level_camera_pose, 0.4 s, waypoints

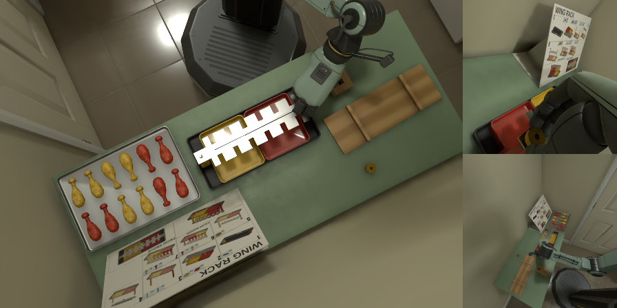R 190 1010 256, 1 100 -1, -63 0 -78, 21, tips 19 36 149, 31 77 150, 8 76 150, -13 52 67. Base. Camera 2028, -1 99 12, 100 1 0
R547753314501600499437500422021t500500500i500500500m500500500r500500500 B500500500

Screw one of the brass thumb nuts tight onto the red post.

R548753314500600500428500430006t504512497i499494499m500495498
